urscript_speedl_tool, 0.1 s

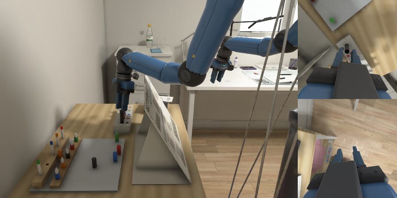R 378 392 1353, -10 95 30, 90 -5 43, 34. L -118 426 1027, -9 99 -10, -71 0 70, 28. Base. Camera 1345, 0 35 94, 100 -1 0

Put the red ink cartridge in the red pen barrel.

speedl(in_tool([0.000, 0.000, 0.000, 0.00, 0.00, 0.00]), a=5) # right
rq_move(162) # right
speedl(in_tool([0.022, 0.006, -0.093, 0.00, 0.00, 0.00]), a=5) # left
rq_move(180) # left
set_base([0.000, 0.000, 0.00])
